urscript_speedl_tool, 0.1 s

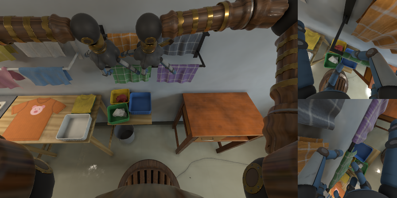R -3 412 523, -1 87 50, -33 47 -82, 43, tips 0 -31 179, 146 0 157, 0 31 179, -146 0 157. L -195 412 518, -1 87 50, 33 -47 82, 44, tips 0 32 179, 146 0 157, 0 -32 179, -146 0 157. Base. Head 0 54. Camera 859, 0 82 58, 100 0 0

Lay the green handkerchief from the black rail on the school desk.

speedl(in_tool([0.001, 0.006, 0.021, 0.00, 0.00, 0.00]), a=5) # right
rq_move(199) # right
set_thumb([0.000, 0.000, 0.000]) # right
set_index([0.000, 0.000, 0.000]) # right
set_middle([0.000, 0.000, 0.000]) # right
set_ring([0.000, 0.000, 0.000]) # right
speedl(in_tool([0.004, 0.011, 0.022, 0.00, 0.00, 0.00]), a=5) # left
rq_move(198) # left
set_thumb([0.000, 0.000, 0.000]) # left
set_index([0.000, 0.000, 0.000]) # left
set_middle([0.000, 0.000, 0.000]) # left
set_ring([0.000, 0.000, 0.000]) # left
set_base([0.000, 0.000, 0.00])
set_head([0.00, 0.00])
